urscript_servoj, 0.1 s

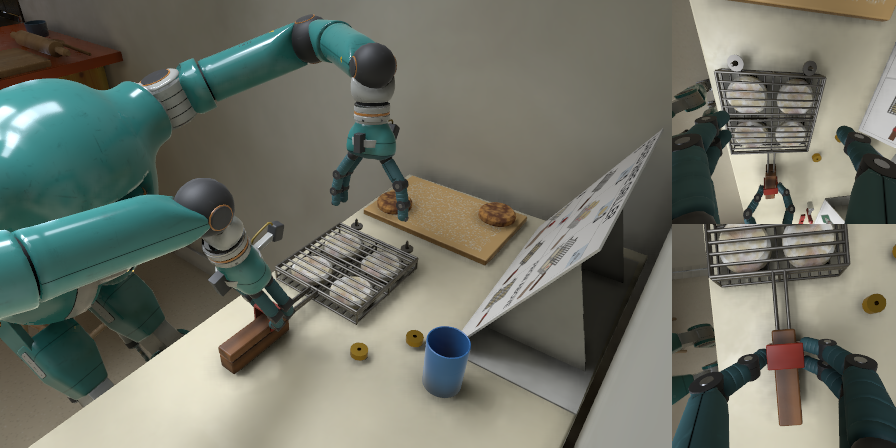R joints 126 68 -86 113 -77 63 -91, 494 -65 60, 10 32 -94, 96 -29 0, 31, tips 0 -23 144, 12 25 146, -12 25 146. L joints 131 71 -85 92 -69 83 35, 569 176 133, 8 -17 -98, 96 -23 12, 119, tips 0 68 145, 12 -67 147, -12 -68 147. Torso joints 347. Base. Camera 832 -554 608, -34 76 -56, 91 41 0
servoj([2.1924, 1.1824, -1.4928, 1.9795, -1.3421, 1.1043, -1.5924]) # right
rq_move(193) # right
set_thumb([0.000, -0.023, 0.144]) # right
set_index([0.012, 0.025, 0.146]) # right
set_middle([-0.012, 0.025, 0.146]) # right
servoj([2.2926, 1.2447, -1.4846, 1.6108, -1.2038, 1.4468, 0.6177]) # left
rq_move(15) # left
set_thumb([0.000, 0.068, 0.145]) # left
set_index([0.012, -0.067, 0.147]) # left
set_middle([-0.012, -0.068, 0.147]) # left
set_torso([0.347])
set_base([0.000, 0.000, 0.0000])

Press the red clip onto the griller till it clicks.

servoj([2.1930, 1.1827, -1.4923, 1.9836, -1.3428, 1.1036, -1.5884]) # right
rq_move(223) # right
set_thumb([0.000, 0.019, 0.118]) # right
set_index([0.012, -0.013, 0.128]) # right
set_middle([-0.012, -0.012, 0.128]) # right
rq_move(16) # left
set_base([0.000, 0.000, -0.0001])
